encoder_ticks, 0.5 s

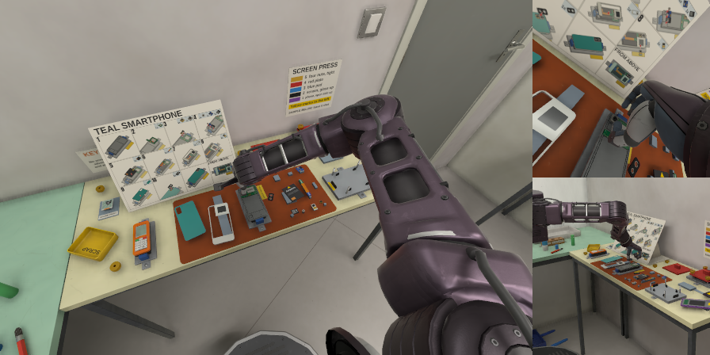R joints 90 31 -123 96 41 -52 96, 562 -105 38, 0 0 -100, 100 -5 0, 16, tips 14 20 90, 14 59 91, 5 36 62, -8 34 55, -18 33 50. Torso joints 613. Base. Head -20 49. Camera 125 -29 580, 62 -23 -75, -34 -94 0
3075,2398,650,3135,2518,1455,3137,16,14,20,90,14,59,91,5,36,62,-8,34,55,-18,33,50,613,0,0,2048,1818,2601

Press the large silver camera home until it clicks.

3061,2420,634,3210,2398,1408,3235,16,14,19,90,15,59,91,5,36,62,-8,34,56,-18,33,50,611,0,0,2048,1819,2601
